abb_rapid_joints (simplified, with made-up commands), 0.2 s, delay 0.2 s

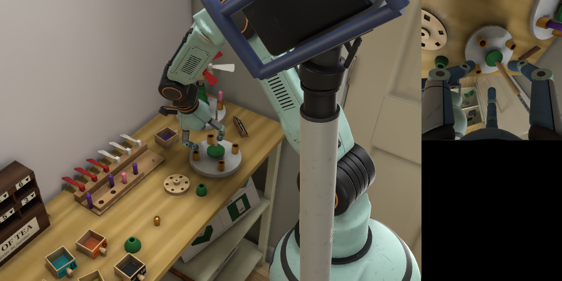R joints 9 26 113 -35 41 124, 401 -166 902, -10 -38 -92, -23 -89 39, 66, tips 0 -41 147, 36 20 146, -35 21 146. Torso joints 271. Base. Camera -197 725 1815, 41 -63 -65, -83 -55 1
MoveAbsJ [9.0,26.1,113.4,-34.7,40.5,123.6], v10, fine, tool0;
g_MoveTo 66.1;
Set_thumb [0.0,-41.5,146.7];
Set_index [35.5,20.3,146.4];
Set_middle [-35.2,20.6,146.2];
Set_torso [270.9];
Set_base [0.0,0.0,0.0];

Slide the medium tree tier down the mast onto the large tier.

MoveAbsJ [1.4,22.0,114.6,-27.4,43.7,122.7], v300, fine, tool0;
g_MoveTo 55.4;
Set_thumb [0.0,-37.2,146.2];
Set_index [30.9,17.6,146.3];
Set_middle [-31.7,18.1,145.7];
Set_base [-0.1,-0.1,0.0];
